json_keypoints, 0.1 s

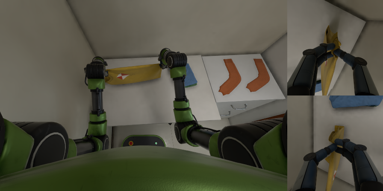R 619 -123 994, 32 6 -94, -88 -36 -32, 0, tips 0 -4 140, 12 7 144, -12 5 144. L 559 251 994, 32 6 -94, 91 25 33, 0, tips 0 5 141, 12 -8 144, -12 -7 144. Base. Camera 93 0 1657, 40 0 -91, 0 -100 0
{"right": {"points": [580.5, -130.1, 1107.0, 627.9, -119.1, 996.8, 610.4, -126.2, 990.4], "thumb": [0.0, -3.7, 140.4], "index": [11.5, 7.0, 144.1], "middle": [-11.5, 4.9, 143.5]}, "left": {"points": [520.7, 243.5, 1107.6, 568.5, 253.3, 997.5, 550.3, 248.3, 991.0], "thumb": [0.0, 4.7, 140.9], "index": [11.5, -8.1, 144.1], "middle": [-11.5, -7.3, 144.3]}, "base": [0.0, 0.0, 0.000]}

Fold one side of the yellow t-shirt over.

{"right": {"points": [556.2, -134.9, 1080.2, 600.6, -123.8, 968.9, 582.9, -131.0, 962.9], "thumb": [0.0, 17.5, 126.7], "index": [11.5, -12.1, 134.3], "middle": [-11.5, -13.2, 133.5]}, "left": {"points": [493.7, 238.6, 1079.7, 539.2, 248.5, 968.6, 520.9, 243.5, 962.5], "thumb": [0.0, -17.0, 127.7], "index": [11.5, 11.6, 134.1], "middle": [-11.5, 11.9, 134.5]}}
